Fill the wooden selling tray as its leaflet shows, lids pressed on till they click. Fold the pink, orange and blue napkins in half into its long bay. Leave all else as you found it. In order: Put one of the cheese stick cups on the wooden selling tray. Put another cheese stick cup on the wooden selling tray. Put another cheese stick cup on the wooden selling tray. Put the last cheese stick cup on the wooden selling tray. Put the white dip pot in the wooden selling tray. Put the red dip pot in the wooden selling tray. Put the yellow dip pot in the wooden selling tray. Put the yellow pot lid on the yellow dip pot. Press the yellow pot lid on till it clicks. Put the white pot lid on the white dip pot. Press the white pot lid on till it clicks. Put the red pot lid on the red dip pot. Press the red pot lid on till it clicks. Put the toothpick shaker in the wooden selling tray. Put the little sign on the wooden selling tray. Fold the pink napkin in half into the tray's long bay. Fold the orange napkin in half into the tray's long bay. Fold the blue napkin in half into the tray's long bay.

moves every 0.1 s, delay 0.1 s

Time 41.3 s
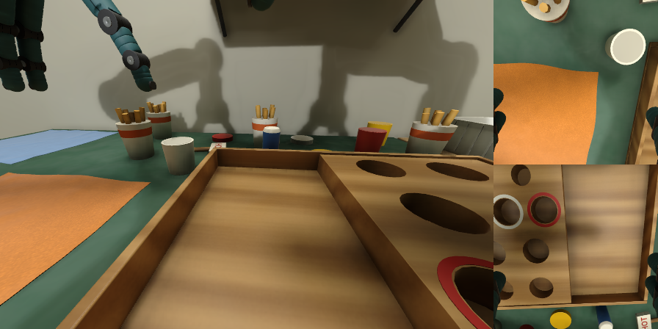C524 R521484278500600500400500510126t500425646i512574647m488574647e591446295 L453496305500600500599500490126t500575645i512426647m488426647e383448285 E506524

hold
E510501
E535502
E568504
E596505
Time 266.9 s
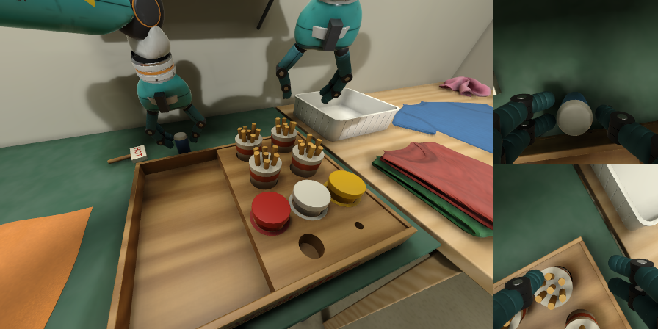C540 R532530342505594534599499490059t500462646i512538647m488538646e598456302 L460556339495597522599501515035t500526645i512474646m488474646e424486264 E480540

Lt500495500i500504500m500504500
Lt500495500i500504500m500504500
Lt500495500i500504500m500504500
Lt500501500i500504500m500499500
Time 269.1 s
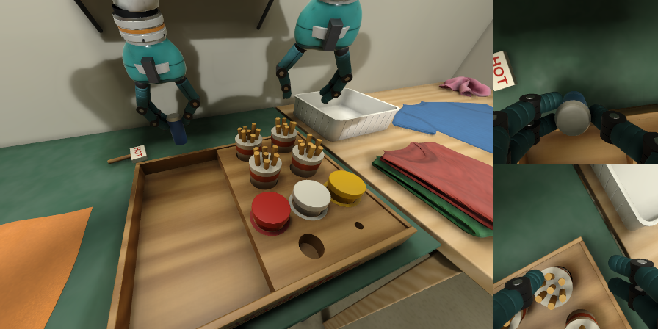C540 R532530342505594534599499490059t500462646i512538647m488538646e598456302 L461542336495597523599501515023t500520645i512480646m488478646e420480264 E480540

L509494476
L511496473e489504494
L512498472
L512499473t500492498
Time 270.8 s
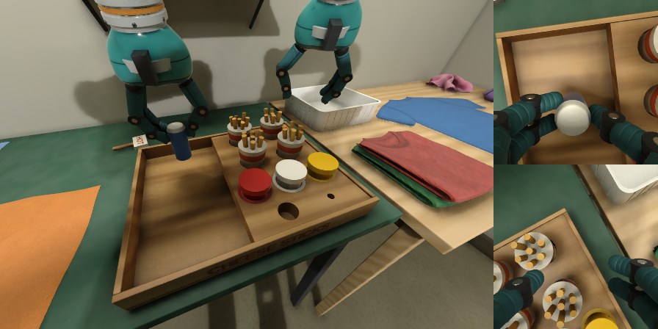C540 R535525336504594535600499491059t500462646i512538647m488538646e601451297 L473534312495597523599501516023t500519646i512480646m488478646e416476254 E480540

B469500499
B486500500
hold
hold
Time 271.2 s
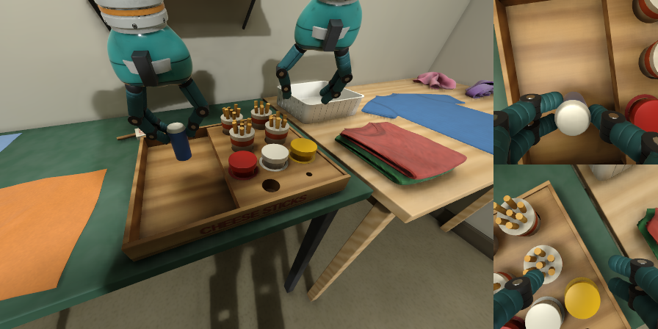C540 R529526337504594535600499491059t500462646i512538647m488538646e596452299 L467535313495597523599501517023t500519646i512480646m488478646e411477255 E480540

hold
hold
hold
hold
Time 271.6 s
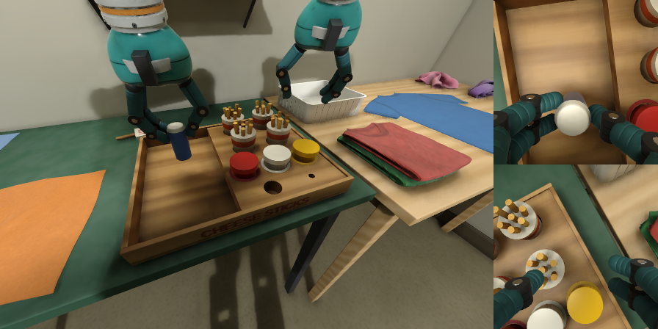C540 R536526339504594535600499492059t500462646i512538647m488538646e602451300 L474535314495597522598501517023t500519646i512480646m488478646e418476255 E480540

R500501501
hold
hold
L503500496500499500500
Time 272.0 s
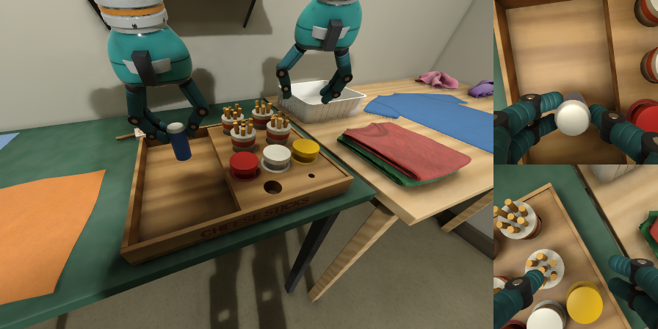C540 R536526339504594534600499492059t500462646i512538647m488538646e603451300 L473535314495597522598501517023t500519646i512480646m488478646e418476255 E480540

L506500491
L511501484500498500500
L517501478500496501500
L524501476500495501500
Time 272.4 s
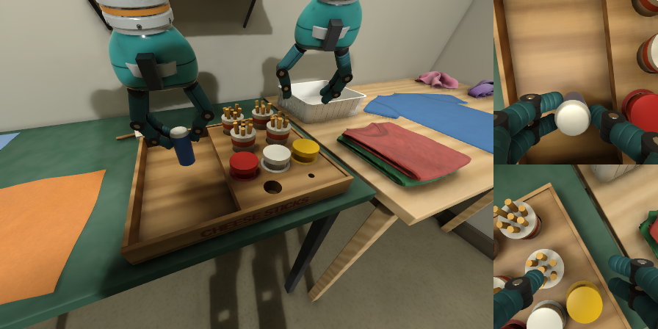C540 R536526339504594534600499492059t500462646i512538647m488538646e603451300 L477535309494597522598501520023t500519646i512480646m488478646e418476255 E480540

L528500476500494501500
L531500480500493500500
L533501484499494500500
L536502488499494500500
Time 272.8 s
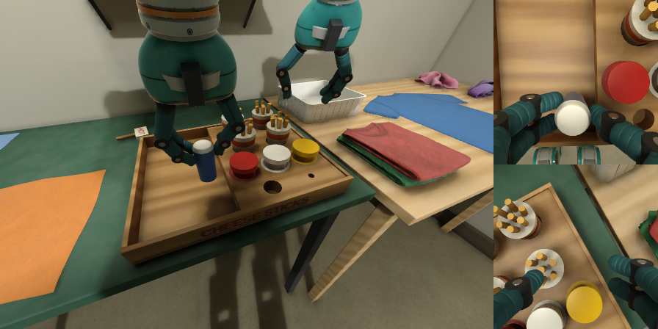C540 R536526339504594534600499492059t500462646i512538647m488538646e602451300 L492535299492597522595502530023t500519646i512480646m488478646e428478259 E480540

L539502493500494500500
L540502501500495500500
L538502507500496500500
L533504510
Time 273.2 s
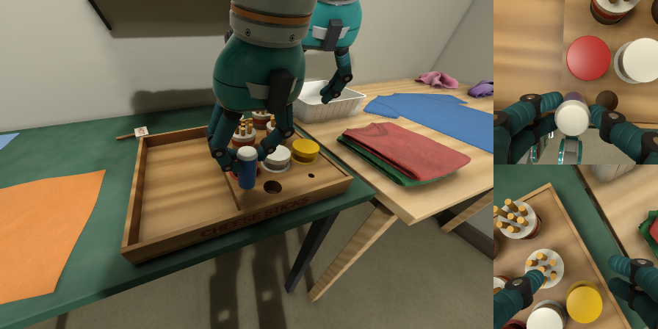C540 R536526339504594534600499492059t500462646i512538647m488538646e602451300 L508536299490597520593502537023t500519646i512480646m488478646e444479263 E480540

L526506510
L516507507
L507507503
L501505501
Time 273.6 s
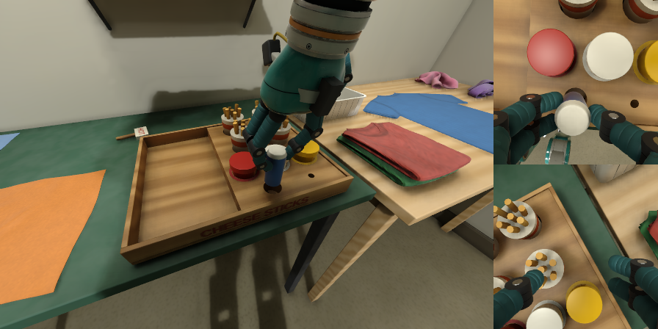C540 R536526339504594534600499492059t500462646i512538647m488538646e602451300 L516539302490597521593502538023t500519646i512480646m488478646e452480264 E480540

hold
hold
hold
L500502500
L500504500
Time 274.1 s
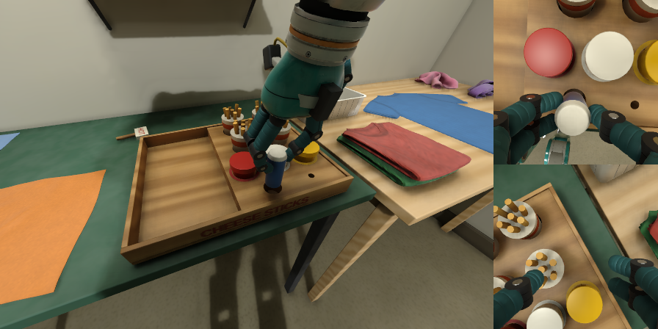C540 R536526339504594534600499492059t500462646i512538647m488538646e603451300 L516539302490597521593502538023t500519646i512480646m488478646e452480264 E480540

L500508500
L500511500
L500513500
L501513500
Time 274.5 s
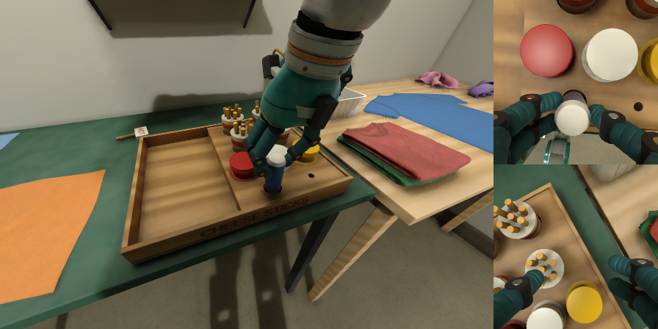C540 R536526339504594534600499492059t500462646i512538647m488538646e603451300 L516543302490597521593502538023t500519646i512480646m488478646e453482264 E480540

L501512500
L500512500e501509497
L499509500e500508498
L500505500
